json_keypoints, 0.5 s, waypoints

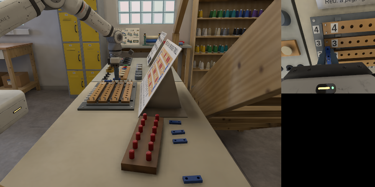R 480 542 54, 0 0 -100, 1 -100 0, 15. Camera 636 -512 348, -2 94 -35, 100 2 -1
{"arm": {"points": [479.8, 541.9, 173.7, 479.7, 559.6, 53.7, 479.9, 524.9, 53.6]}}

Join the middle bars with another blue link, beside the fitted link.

{"arm": {"points": [480.1, 542.3, 161.5, 480.0, 552.5, 41.5, 480.1, 532.5, 41.5]}}
